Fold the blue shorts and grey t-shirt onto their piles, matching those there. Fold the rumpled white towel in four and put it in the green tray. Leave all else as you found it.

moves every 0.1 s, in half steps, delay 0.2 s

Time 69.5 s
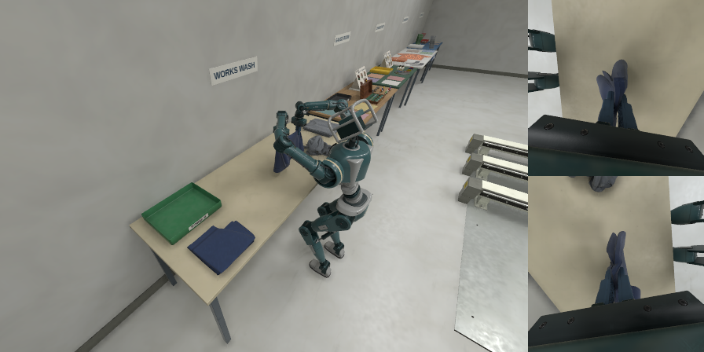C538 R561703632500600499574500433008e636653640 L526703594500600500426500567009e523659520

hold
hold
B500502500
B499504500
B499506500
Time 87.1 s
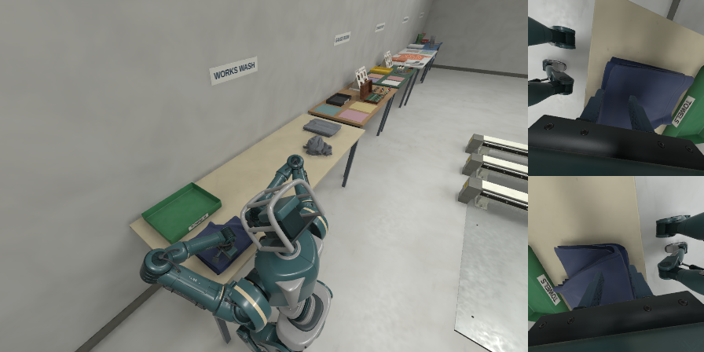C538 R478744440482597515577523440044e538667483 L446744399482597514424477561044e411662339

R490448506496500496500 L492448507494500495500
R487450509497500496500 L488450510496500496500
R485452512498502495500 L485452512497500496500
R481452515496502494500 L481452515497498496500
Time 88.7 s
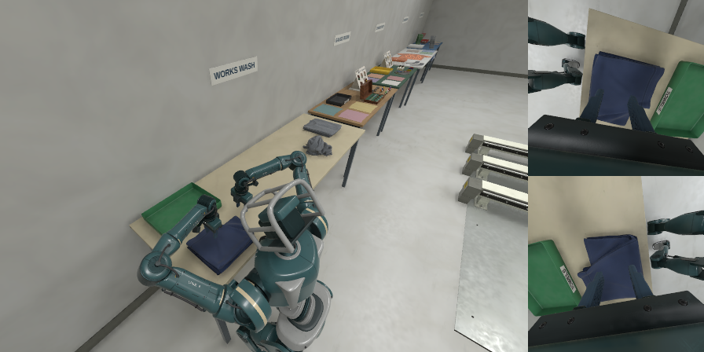C538 R466714450492600506578510439047e538659479 L434714409492599506422490562044e413657335

R492494503499466497500 L485496495498534499500
R492494503501464498500 L483494494497536501500
R492494503501464498500 L484492492497536501500
R492494503499464497503 L484494492498536499503
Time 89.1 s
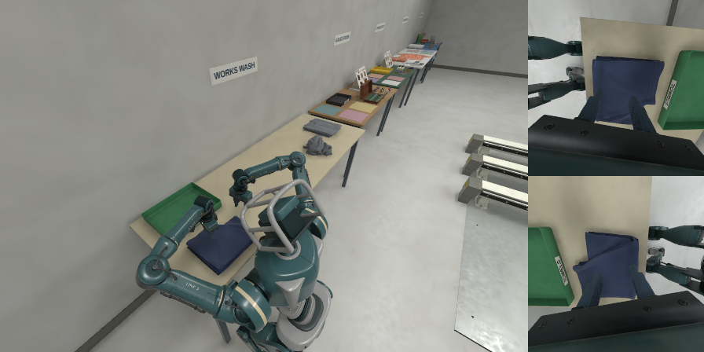C538 R465713450493600505589509455047e537661479 L431714408494600506436491576047e412659334

R492494503499466497500 L484496492496534498500
R491494504501466498500 L483494494496534498500
R493494505501464498500e492500498 L485494495498536499500
R494494504500464496500 L484494492497536501500
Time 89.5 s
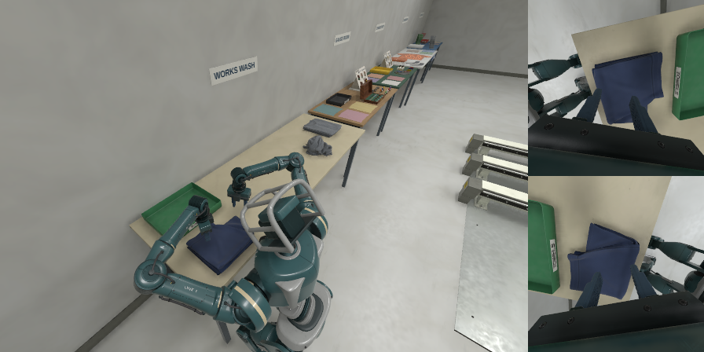C538 R463712451493600503598507480050e535662480 L428712406495600505458493590050e410662331

R492494503499464497500 L484494492497536501500e497504492
R492496503501466498504 L484494492498534499504e497504492
R494494504501466498500 L484494492498534499500e496506494
R492492503501464498500 L484494492498536499500
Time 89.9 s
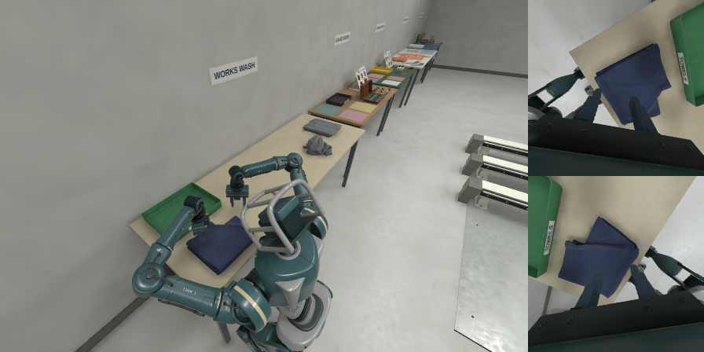C538 R461711452495600502599505509054e533663480 L424711404497600505486495599053e408664329

R492494503499464497500 L484494492498536499500
R492496503499466497500 L483494494496534498500
R493494505499466497500 L483494494496534500500
R493494505501464498503 L484494492497536501503
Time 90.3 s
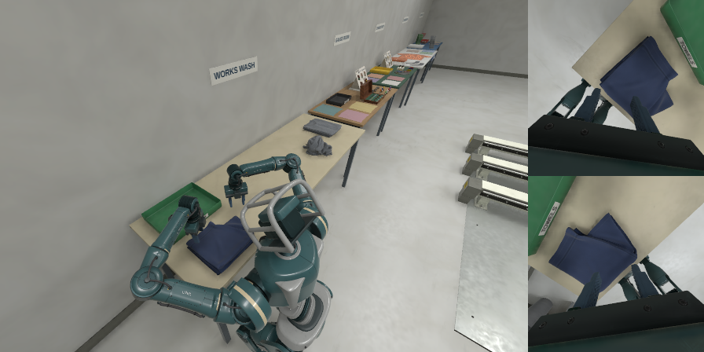C538 R460709452496600500594504534054e531665480 L420709403499600504512496599054e407666328

R494494504501464498500 L484494492498536499500
R492494503501466498500 L484494492498536499500
R491494504499466497500e488498496 L483494494497534501500
R493494505500464496503 L484494492497534501503
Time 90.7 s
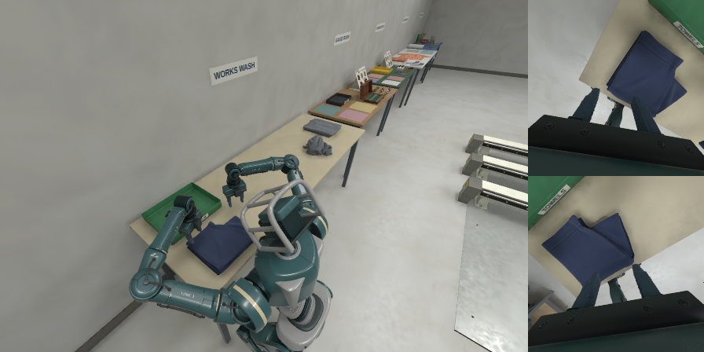C538 R458708453498600500582502558057e528666480 L417708401500600502538498593057e406668327

R494494504502464496500 L484494492498534499500
R492494503501468498500 L484494492498534499500
R495496502500480500500 L489496495498522499500e503496499
Le503494499
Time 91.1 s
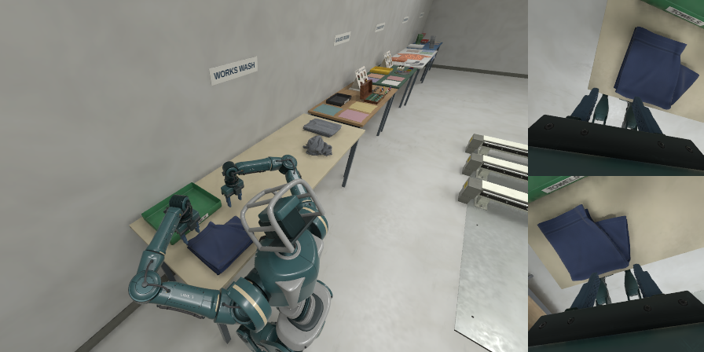C538 R457707454500600500566500575060e526666480 L414707399500600501557499582060e406669327

hold
hold
hold
B500499500
B500498500
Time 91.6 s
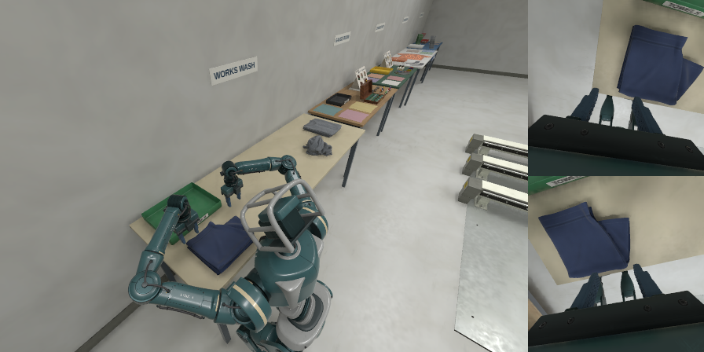C538 R456707454500600500562500579060e526666480 L413706399500600500562500578060e406669327

B500497500
B500495500
B500494500
B500493500
